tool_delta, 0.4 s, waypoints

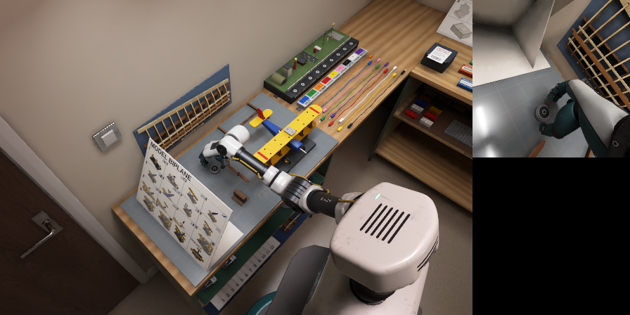R -139 1164 765, 1 100 -1, -97 1 24, 56, tips 15 11 124, 24 82 126, 6 82 126, -10 41 66, -22 39 59. Base. Camera 2071, -3 82 57, 100 4 0

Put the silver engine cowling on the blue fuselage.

R499499531500500500499t500500500i500500500m500500500r500500500l501499500 B500500500
